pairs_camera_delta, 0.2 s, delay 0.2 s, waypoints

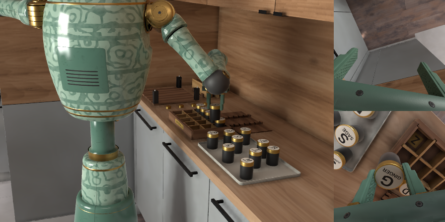R 213 -18 1826, 0 96 28, -93 -10 36, 47. L -533 -333 2078, -1 95 30, -98 -7 19, 110. Base. Camera 674, 1 -95 -30

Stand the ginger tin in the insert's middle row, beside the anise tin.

R: position x=-34 y=-28 z=+91 rotation rx=+0.5 ry=+2.3 rz=+0.7 grip=-7 | L: position x=+0 y=+0 z=+0 rotation rx=+0.0 ry=+0.0 rz=-0.1 | base forward=+0 left=+0 turn_left=+0.0
